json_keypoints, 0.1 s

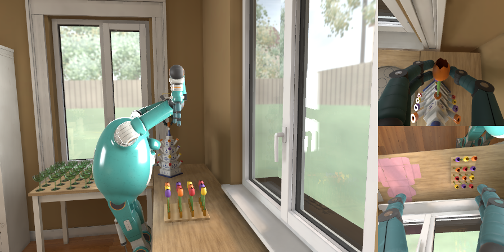R 288 -418 557, 0 0 -100, 0 100 0, 126, tips 0 -75 146, 12 74 147, -12 74 147. L 269 716 442, 2 50 -86, 100 0 2, 24, tips 0 22 145, 12 -19 146, -12 -20 146. Base. Camera 217 -1606 656, 10 99 -10, 99 -11 -2
{"right": {"points": [287.3, -417.5, 676.9, 287.5, -490.7, 557.0, 287.6, -344.6, 556.7], "thumb": [0.0, -74.9, 145.6], "index": [11.5, 73.6, 146.7], "middle": [-11.5, 73.6, 146.7]}, "left": {"points": [266.3, 656.0, 545.9, 290.9, 716.3, 442.7, 246.6, 716.3, 441.7], "thumb": [0.0, 21.5, 144.9], "index": [11.5, -19.4, 146.1], "middle": [-11.5, -20.4, 146.1]}, "base": [0.0, 0.0, 0.000]}

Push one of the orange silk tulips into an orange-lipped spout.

{"right": {"points": [287.6, -417.5, 676.6, 287.7, -490.8, 556.8, 287.8, -344.7, 556.5]}, "left": {"points": [265.1, 648.8, 535.2, 283.0, 708.5, 431.6, 253.4, 708.5, 430.7], "thumb": [0.0, 6.5, 139.8], "index": [11.5, -9.1, 142.8], "middle": [-11.5, -8.3, 142.1]}, "base": [-0.1, 0.0, 0.000]}
